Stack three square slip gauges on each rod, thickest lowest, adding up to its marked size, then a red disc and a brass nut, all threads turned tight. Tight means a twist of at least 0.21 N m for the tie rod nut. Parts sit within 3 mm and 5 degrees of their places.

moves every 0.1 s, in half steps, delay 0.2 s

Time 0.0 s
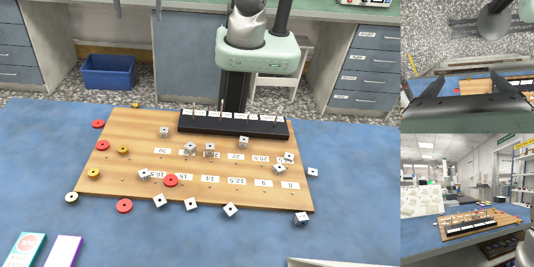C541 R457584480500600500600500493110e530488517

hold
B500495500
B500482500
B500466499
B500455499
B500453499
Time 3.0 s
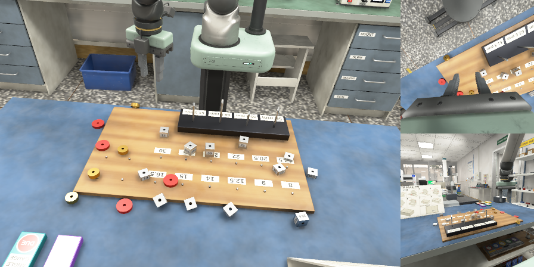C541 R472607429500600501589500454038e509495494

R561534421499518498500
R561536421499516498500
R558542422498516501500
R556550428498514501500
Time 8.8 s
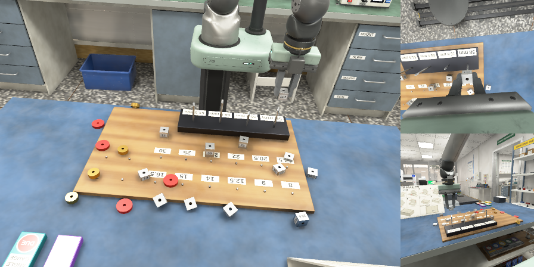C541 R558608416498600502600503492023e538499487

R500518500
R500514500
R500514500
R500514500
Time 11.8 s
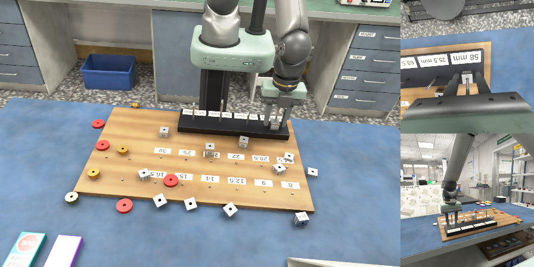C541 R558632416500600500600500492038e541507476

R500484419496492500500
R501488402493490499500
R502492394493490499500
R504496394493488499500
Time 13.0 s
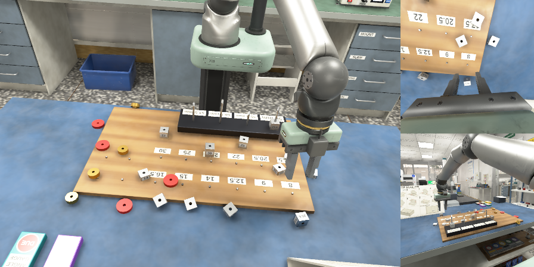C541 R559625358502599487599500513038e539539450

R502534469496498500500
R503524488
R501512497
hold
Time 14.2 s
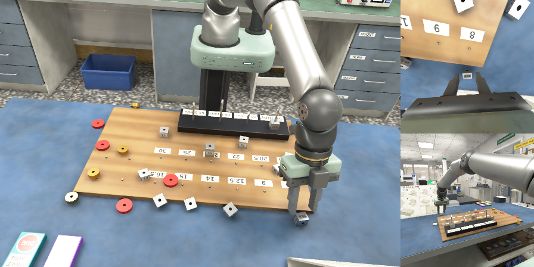C541 R560637346505596473598500518038e539551445

R500512496
hold
hold
R500500500500500500462
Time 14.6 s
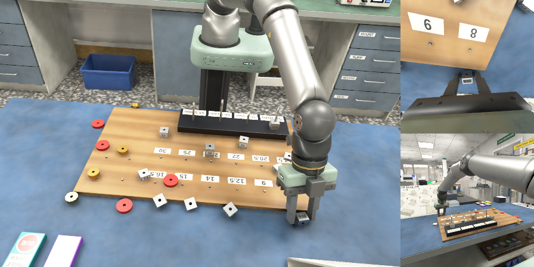C541 R560642344506595470598500518038e539553444

hold
hold
hold
hold
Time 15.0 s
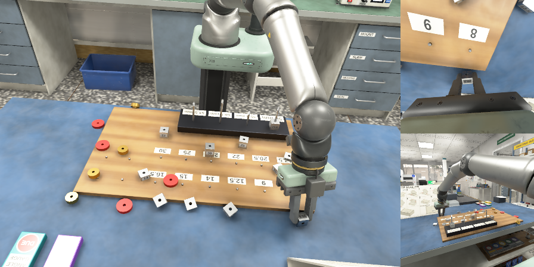C541 R560642344506595469598500518023e539553444

hold
R501486502501494502500
R498472505503482503500
R491468519506456504500
R486474532511428504500
R483482540510414502500
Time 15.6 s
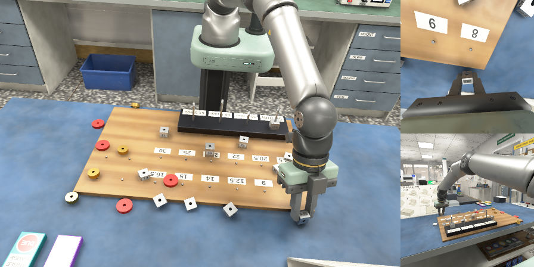C541 R560639345507595471597501524023e538551445

R483490540506412499500
R485494540505412496500
R485496540501410493500
R483500540498412490500
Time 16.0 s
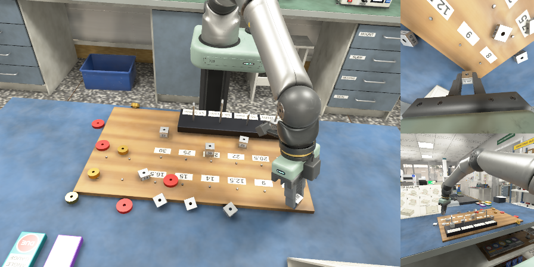C541 R556635353518597485566500575023e526548445

R483502540497416488500
R486512532497432488500
R490518522497450488500
R494518511497474493500
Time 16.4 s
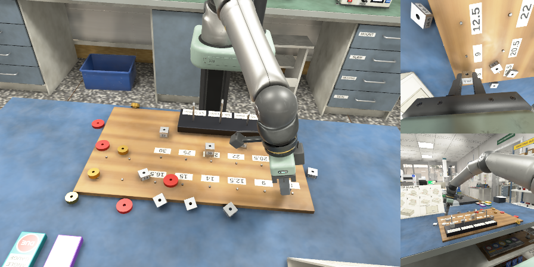C541 R553635362530595500505498600023e515550444

R497518503
hold
hold
R500502500500500500515
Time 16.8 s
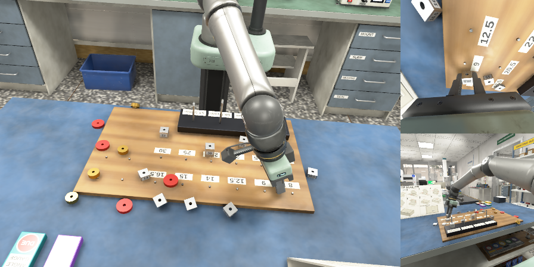C541 R551639365535594506482500598023e511553444

hold
hold
hold
hold
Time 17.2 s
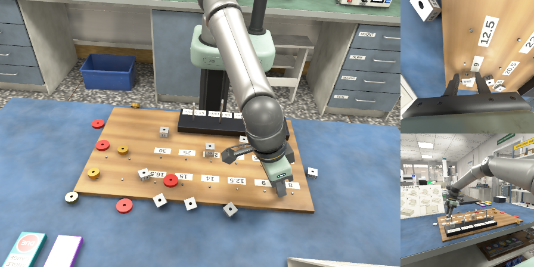C541 R551639365534594506482500598038e511554444

hold
R497488499502508504500
R493476499507522510500
R500474500512552523500
R507480501515584535500
R514482503512598538500
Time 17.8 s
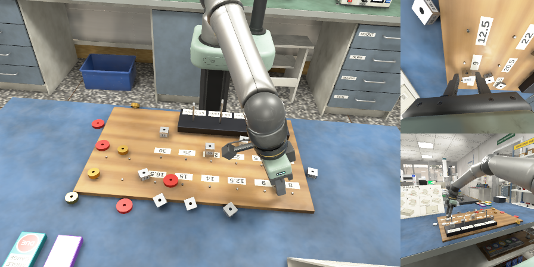C541 R551636364532595506490497599038e512551444

R514486503506602539500
R514490503499604538500
R514490503492604536500
R512492501484604533500
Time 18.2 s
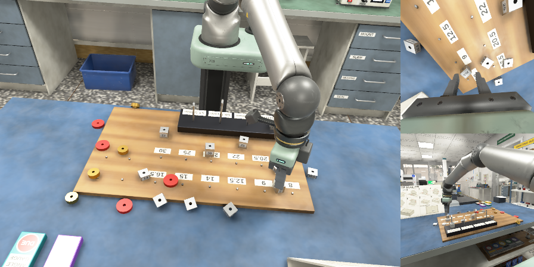C541 R553633365507600501558496582038e529543447

R512494501477602532500
R512492503471600533500
R514492503463598531500
R514492503456596528500
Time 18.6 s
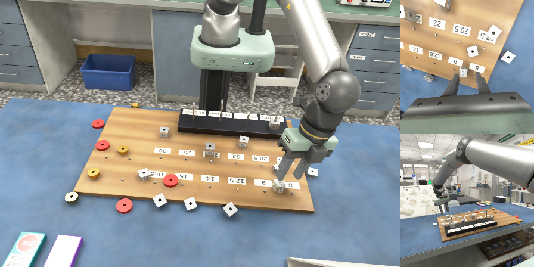C541 R556631365479598495596522516038e548542450

R514492503448594527500
R516496502446588526500
R514502503443582525500
R501510502440572522500
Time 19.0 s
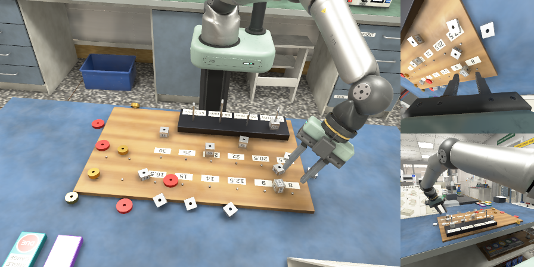C541 R559629366452587490573533440038e566548455

R488516499443560519500
R483518496465536511500
R483518496486512504500
R488508499
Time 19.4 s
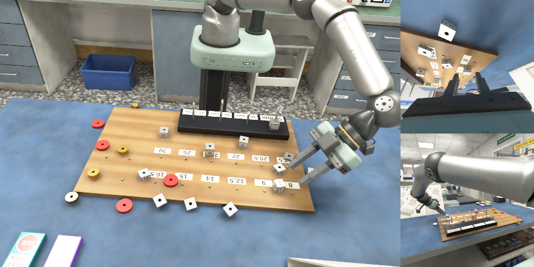C541 R559631366432573487524505403038e576560457

R497502499500500500500
hold
hold
hold
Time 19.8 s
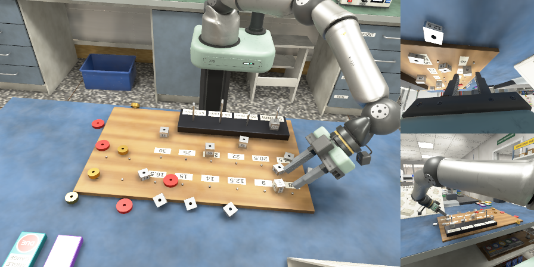C541 R557633366430571487518499402038e577562457

R493508499
R488516497
R481524495
R479524496
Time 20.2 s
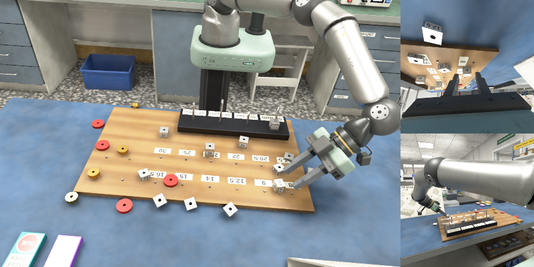C541 R556633365430571487518500402038e576563456

R481518497500502500500
R488512497
hold
hold
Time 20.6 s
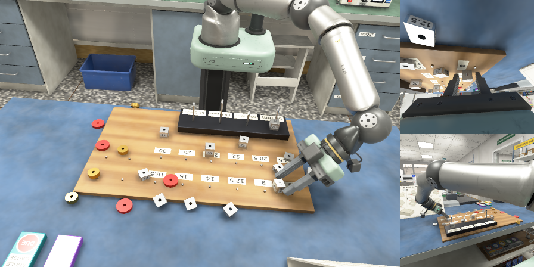C541 R552638365430571487518500402038e575565455

R500500500
hold
R500500500500500500462
hold
hold
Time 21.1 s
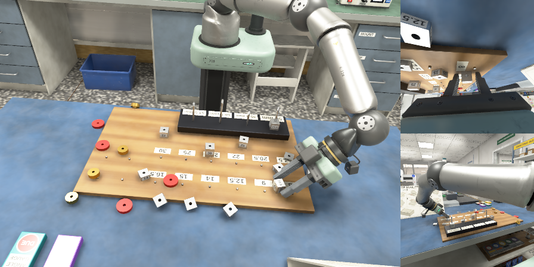C541 R551639364430571488517500402038e575566455

hold
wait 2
R501488502502498499500
R501472506507496497500
R503456527526490489500
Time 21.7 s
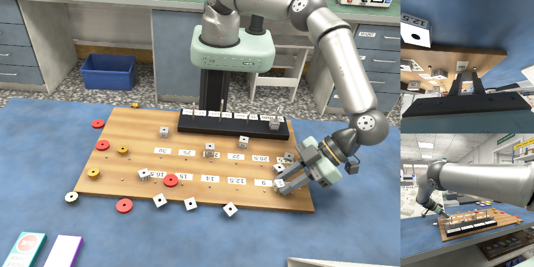C541 R552639364430571488517500402023e575566455

R505448550546482480500
R506444569560474472500
R508448577568470466500
R508452579571466458500
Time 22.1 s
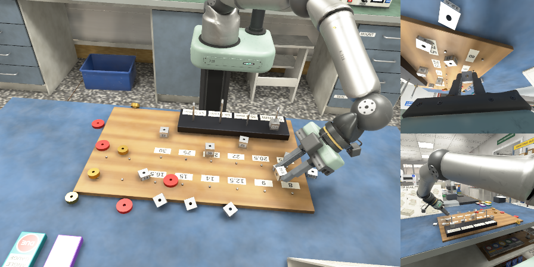C541 R552631370437578496526516405023e572554456

R510454577569464452500
R509452575565464450500
R511452574562464447500
R510450577557464440500
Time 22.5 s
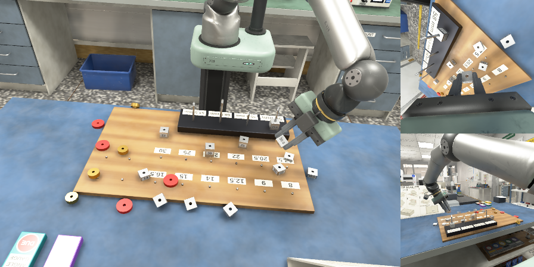C541 R554620387460588526558546433023e560539456

R510448578553466437500
R510448577546470441500
R509454575539474444500
R505466566529482457500
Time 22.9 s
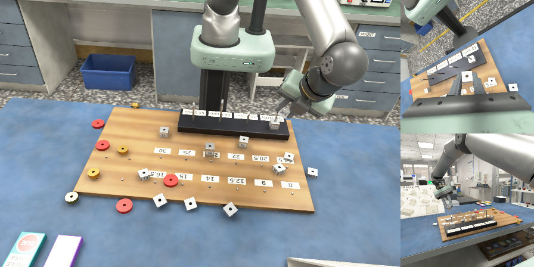C541 R556609404487582556590533472023e546532455

R503482547519488470500
R502500525512494482500
R500512511506498493500
hold
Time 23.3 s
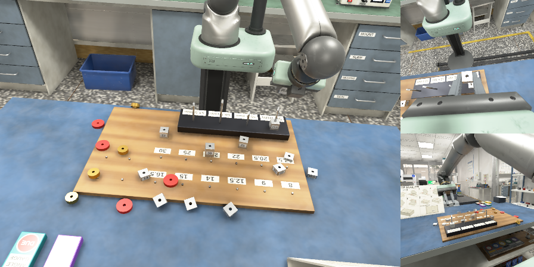C541 R558602418503570571599505491023e538526457

R500504500
hold
hold
hold
